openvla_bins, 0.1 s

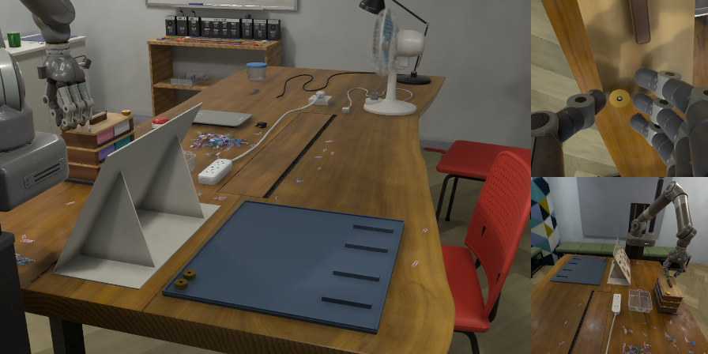R -535 -155 1638, 0 94 35, 83 19 -52, 30, tips 0 -27 176, 30 25 177, 0 26 178, -30 25 178. Base. Camera 609, 0 -94 -35

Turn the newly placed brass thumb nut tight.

128 128 128 128 105 119 50 128 128 128 128 128 128 128 128 128 128 128 128 128 128 128
